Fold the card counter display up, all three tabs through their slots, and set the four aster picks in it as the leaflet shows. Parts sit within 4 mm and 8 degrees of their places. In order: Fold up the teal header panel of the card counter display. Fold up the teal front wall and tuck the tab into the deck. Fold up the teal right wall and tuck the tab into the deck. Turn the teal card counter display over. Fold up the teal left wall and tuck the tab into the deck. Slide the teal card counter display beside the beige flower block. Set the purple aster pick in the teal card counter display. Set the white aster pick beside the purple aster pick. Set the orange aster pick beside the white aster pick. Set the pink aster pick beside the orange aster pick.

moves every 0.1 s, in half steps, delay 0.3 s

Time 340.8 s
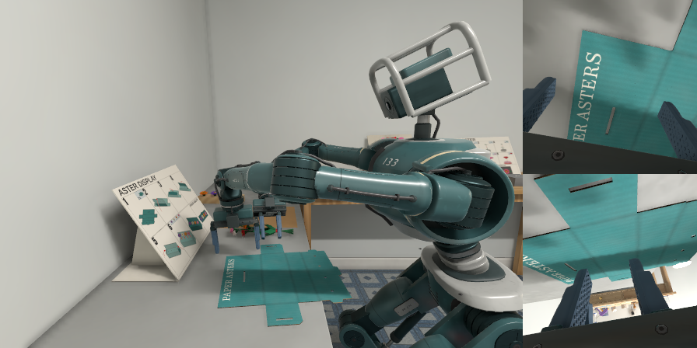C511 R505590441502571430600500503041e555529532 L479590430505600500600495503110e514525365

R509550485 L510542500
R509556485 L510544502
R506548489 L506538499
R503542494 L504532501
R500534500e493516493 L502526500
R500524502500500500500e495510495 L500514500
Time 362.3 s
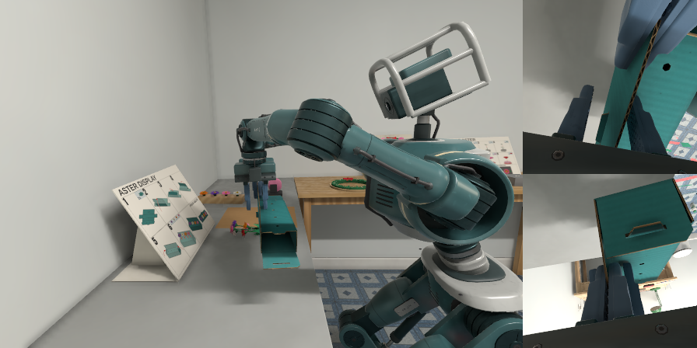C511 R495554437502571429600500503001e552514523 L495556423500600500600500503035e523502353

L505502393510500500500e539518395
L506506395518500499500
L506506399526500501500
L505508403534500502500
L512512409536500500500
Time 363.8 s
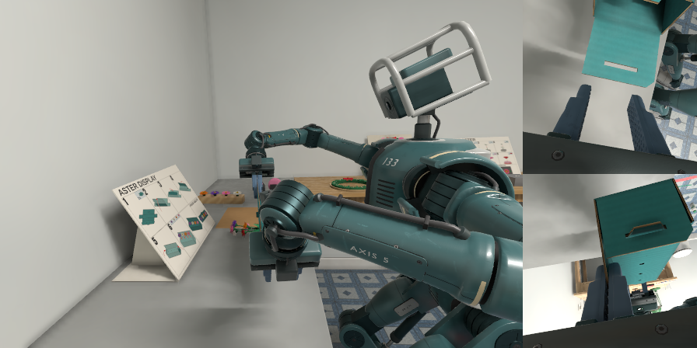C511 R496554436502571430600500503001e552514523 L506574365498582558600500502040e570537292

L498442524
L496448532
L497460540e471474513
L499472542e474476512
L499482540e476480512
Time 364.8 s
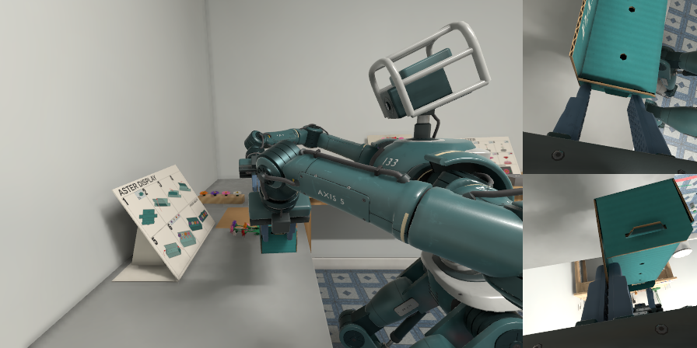C511 R496554437502571430600500503001e552514523 L506559382499582557600500503040e558528298

hold
B500499501
B500497502
B500495505
B500492508
B500489510
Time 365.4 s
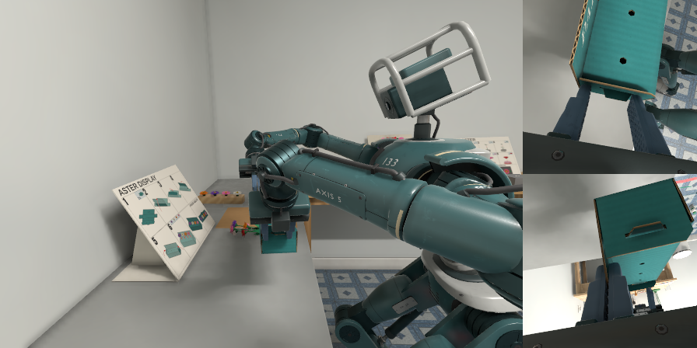C511 R496554437502571430600500503001e552514524 L506559383499582557600500503040e558528298

B500486512
B499483515
B499481518
B500479520
B500476522
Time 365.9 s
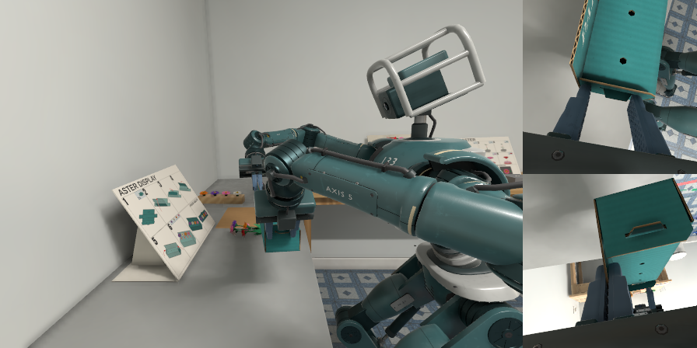C511 R496554439505572430600500507001e549514528 L509559385496582557600500507040e564528302

B500474524
B500472526
B500470528
B500468530
B501466531
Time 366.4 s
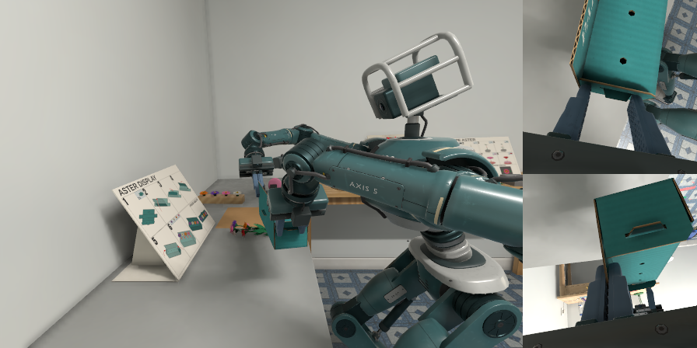C511 R498554441511572431599500516001e543514535 L515559389491582556599500516040e577528312

B501465532
B500464533
B500463534
B500462535
R501500496 B501461536
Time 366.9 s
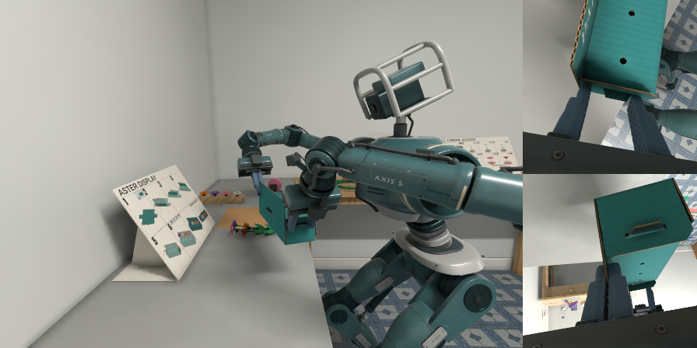C511 R498554446520572433596500528001e532514544 L522559396485582555596500528040e593528326

B501461536
B500461536
B500461537
B500460537
B501461536
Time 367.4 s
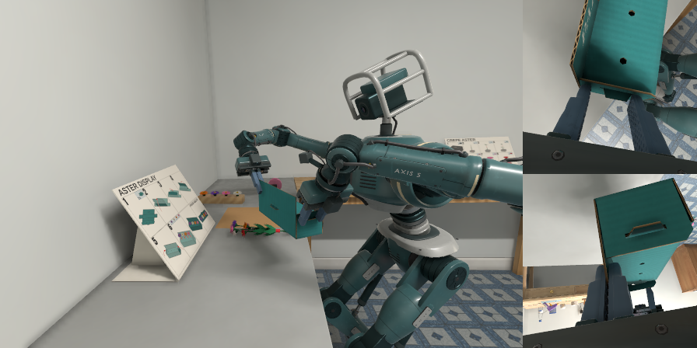C511 R499554451528572436591500540001e519514553 L529559405477582552591500541040e609528346

B501462535
B500463535
B500463534
B500464533
B500465532
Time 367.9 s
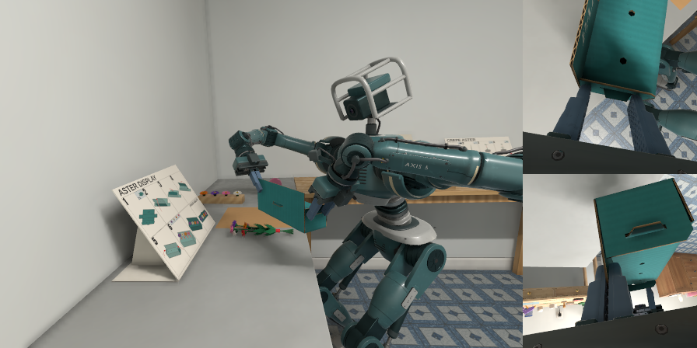C511 R499554456537572441585500553001e505514559 L535559414470582549585500553040e623528367

B500467530
B500470528
B500472527
B500473526
B500474523
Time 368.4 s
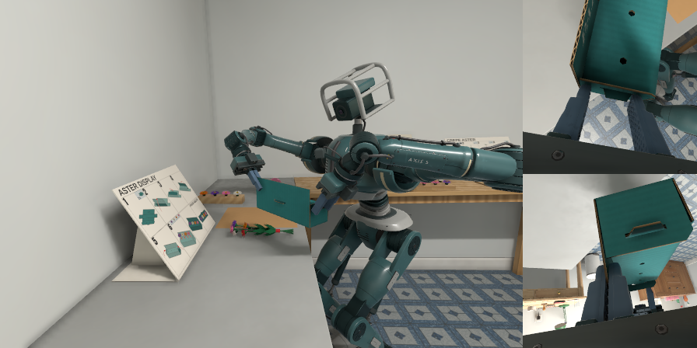C511 R499554461544571445578500562001e492514564 L539559424465582545578500563040e632528387

B500477520
B500480519
B500483517
B500485514
B500487511
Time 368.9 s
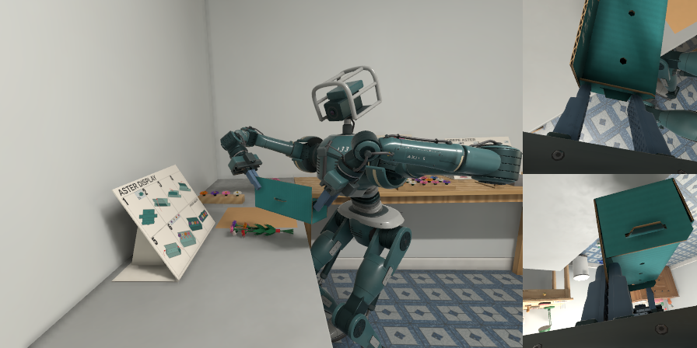C511 R498554464548571449572500569001e482514566 L542559430461582541572500569040e637528401

B500490509
B500493506
B500496504
hold
hold
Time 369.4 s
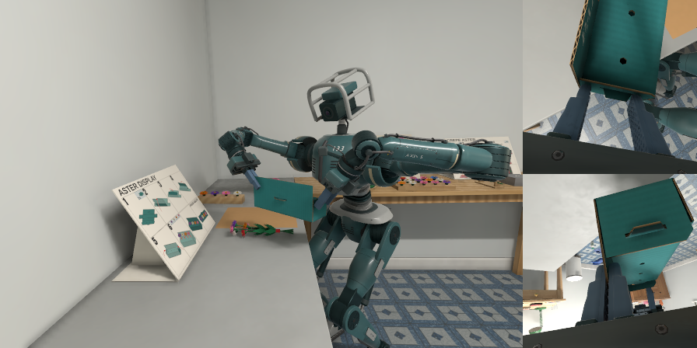C511 R497554465550571451570500572001e478514567 L542559433459582540570500572040e639528408

L515492484
R501500504498502498500 L530482471
R484500542498510500500 L536474466491500492500
R469500582498518500500 L531470471481500480500
R462500601498524500500 L530472479474502473500
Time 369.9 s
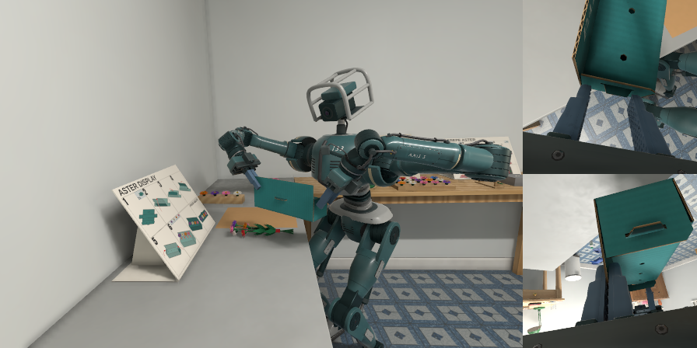C511 R498554465551571451570500572001e477514567 L546557430459582540569500572040e642529410

R462502603500524500500e512502618 L538482480469502468500
R462502601502522498500e520506615 L557502477467500466500
R462502601502522498500e526514608 L569520480469500468500
R462502601500522500500e532524607 L547518486481500478500
R462502601500522500500e539530602 L517506495
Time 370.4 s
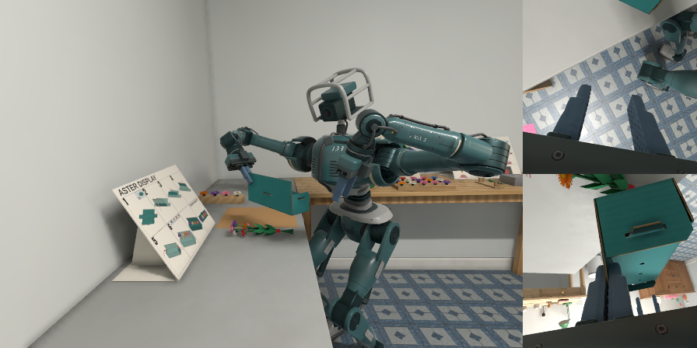C511 R489554488541570442582500558001e478514591 L555552424478595521570500572040e638525409

R460502603502524500500
R462502603502522500500
R462502603500522500500
R460502603500524498500
R459502605502524498500
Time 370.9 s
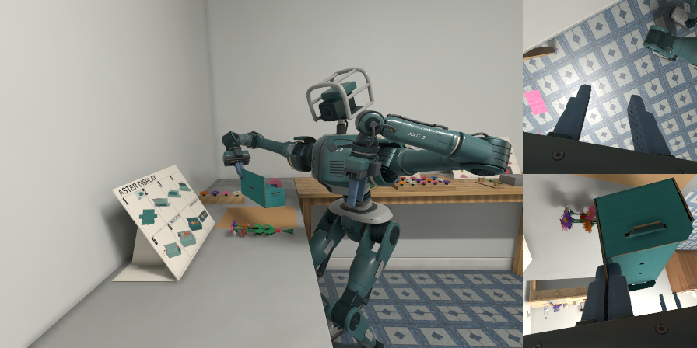C511 R479555516527570434592500539001e488521620 L563555422490599510569500572040e639525410

R461502605502522500500
R461502605502522500500
R460504603500524498500e553554534
R464520589500520498500e545552524
R473540570502516500500e541542519
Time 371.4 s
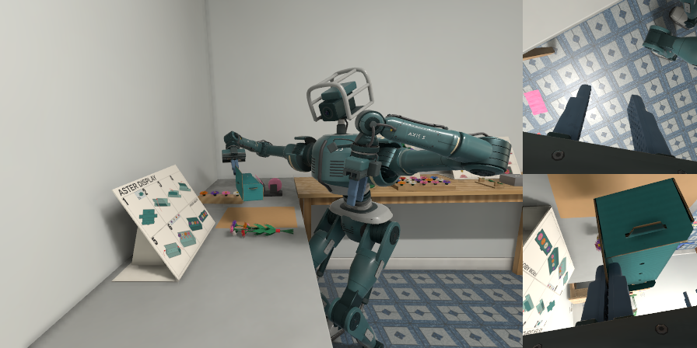C511 R468555547511570429599500516001e507540641 L563555422490599510569500572040e639525410

R484558542502510500500e534528514
R493568517e527520511
R497572504 L500502500
R498572500
R500572500
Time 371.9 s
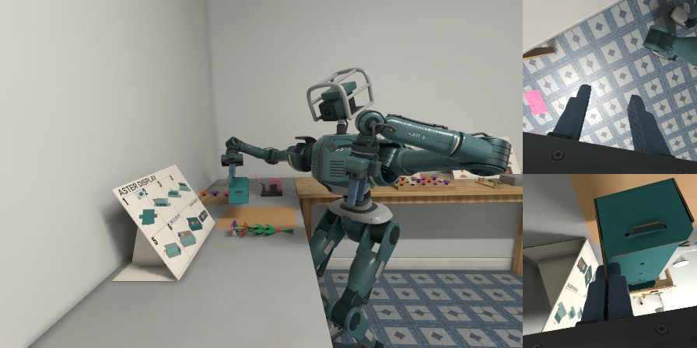C511 R463567562503570429600500503001e517550646 L563555422490599510569500572040e639525410

R500568500
R500554500e506508501
R500536500
R500518500
R500512500500500500529
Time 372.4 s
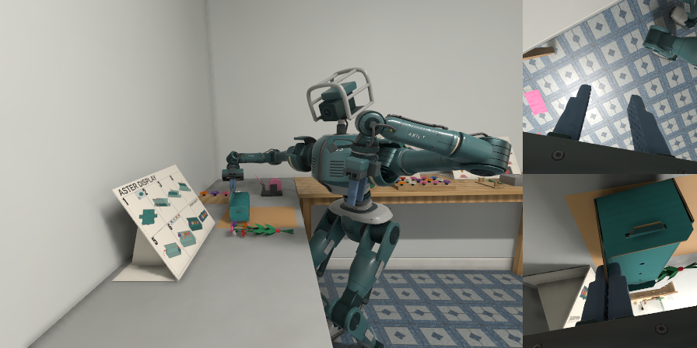C511 R463585562503570429600499503001e520551647 L563555422490599510569500572040e639525410

hold
R500506498500500500500
hold
R500498500
hold
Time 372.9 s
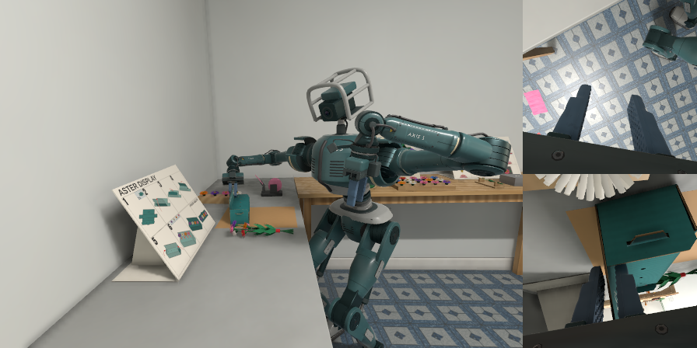C511 R462588562503570429600499503018e521552647 L563555422490599510569500572040e639525410

R499494506
R499474526
R497452550
R496442560
R494442558502498500532e508508501
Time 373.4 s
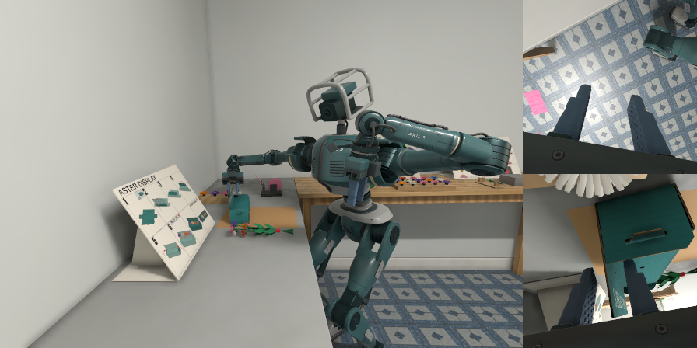C511 R462585564503570429600500503030e522552648 L563555422490599510569500572040e639525410

R487448551509484506500e483492495
R481458541518468513500e454472486
R472466532525458519500
R467470529529452521500
R465474526529450521500
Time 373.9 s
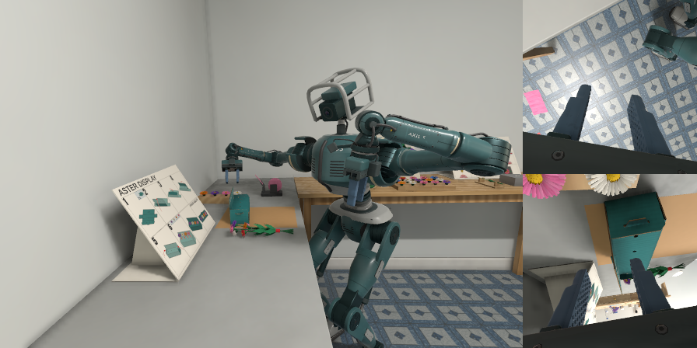C511 R460571579507575434599504515052e520552647 L563555422490599510569500572040e639525410

R465482526529452521500
R463490526529452521500
R463498528529452521500
R461508528529452521500
R461516528529452521500
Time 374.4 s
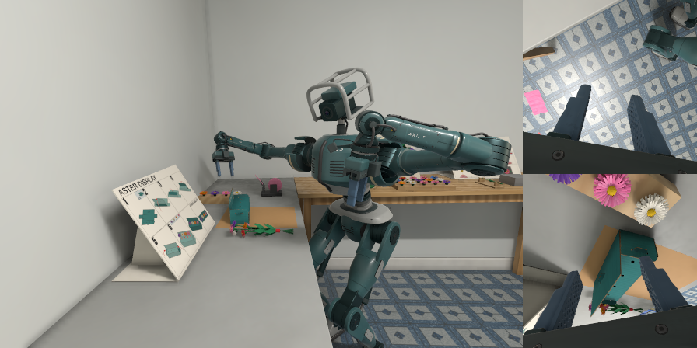C511 R450565587514591461579513559062e506539641 L563555422490599510569500572040e639525410

R463524526530452524500
R465528524529454521500
R470540519522464516500
R475554514512478510500
R486566508505490507500
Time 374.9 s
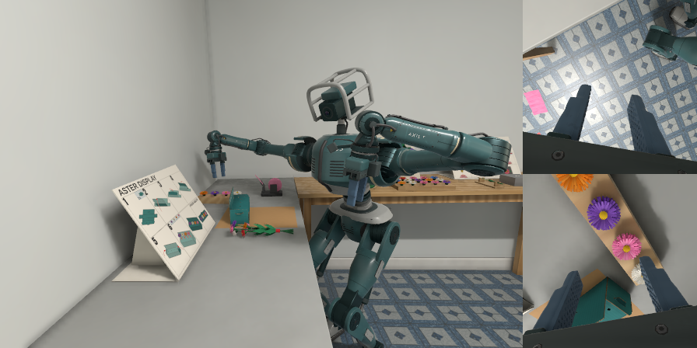C511 R440570594505600493542504590062e499534636 L563555422490599510569500572040e639525410

R496566501502498502500
R500544500
hold
hold
hold
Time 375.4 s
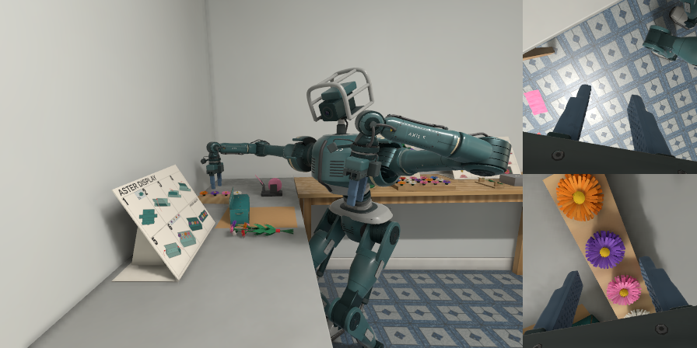C511 R437585596501600499533500595062e500535636 L563555422490599510569500572040e639525410

hold
hold
L504500501
hold
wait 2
R492516499502498502500
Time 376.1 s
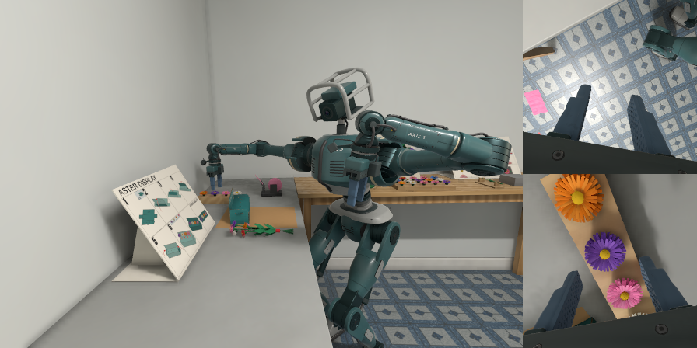C511 R437585596501600499533501594062e500536636 L563555422490599510569500572040e640525410

R486532498
R490540500
R496536501
R500522500 L500500502
R500506500500500502497
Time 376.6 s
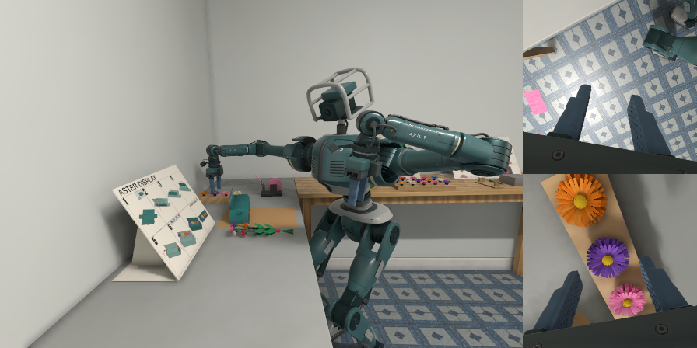C511 R435588596500600500532500595062e499536635 L563555422490599510569500572040e640525410

R500500500
hold
R500500500500500500497
hold
R500500500500500500497
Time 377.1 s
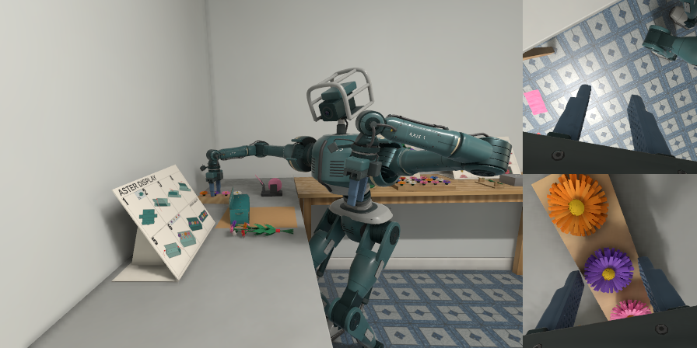C511 R435593596499600500532500595059e499536636 L563555422490599510569500572040e640525410

hold
R500500500500500500497
hold
R500500500500500500497
hold
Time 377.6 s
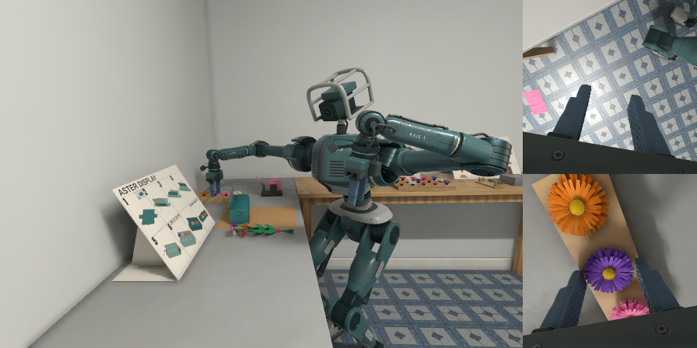C511 R435593596499600500532501595050e499536636 L563555422490599510569500572040e640525410

hold
R500500500500500500497
hold
R500496500
R500474500
R500448500
R502424500
